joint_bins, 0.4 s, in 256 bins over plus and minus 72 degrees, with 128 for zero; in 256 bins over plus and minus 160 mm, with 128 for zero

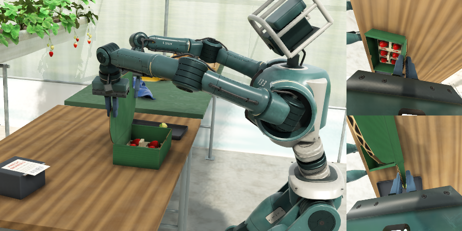R joints 106 22 -99 54 -65 89 -58, 599 -135 185, 1 25 -97, 100 0 1, 11. L joints 113 22 -113 55 -52 84 -62, 595 147 190, 0 -26 -97, 100 0 0, 9. Torso joints 315. Base. Camera 150 1633 643, 15 -95 -28, -98 -18 5

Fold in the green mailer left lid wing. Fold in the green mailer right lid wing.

128 128 128 128 128 128 128 14 128 128 128 127 128 128 128 0 128 128 128 128
